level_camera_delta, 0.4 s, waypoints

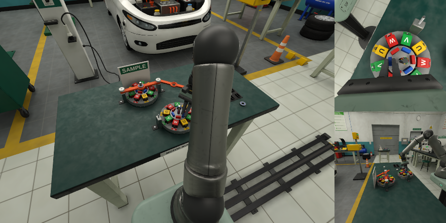R 92 593 505, -27 90 -36, -81 0 59, 9. Camera 671, 0 75 66, 100 0 0

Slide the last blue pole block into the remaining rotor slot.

R500500500500500500515
